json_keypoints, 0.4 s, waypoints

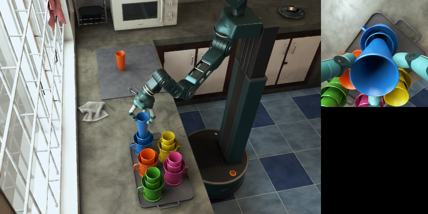R 580 315 271, 10 1 -99, -98 -16 -10, 57, tips 0 -37 152, 32 19 152, -32 19 152. Base. Camera 719 1382 1375, -15 -71 -69, -98 19 1
{"arm": {"points": [568.0, 313.3, 390.5, 618.4, 321.1, 275.2, 542.5, 308.5, 267.1], "thumb": [0.0, -36.8, 152.0], "index": [32.1, 18.6, 152.3], "middle": [-32.2, 18.6, 152.2]}, "base": [0.0, 0.0, 0.000]}

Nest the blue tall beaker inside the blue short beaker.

{"arm": {"points": [567.5, 313.0, 312.5, 610.9, 319.5, 196.5, 549.3, 309.3, 189.9], "thumb": [0.0, -28.9, 150.1], "index": [23.0, 11.5, 149.8], "middle": [-22.2, 10.6, 149.2]}, "base": [0.0, 0.0, -0.001]}
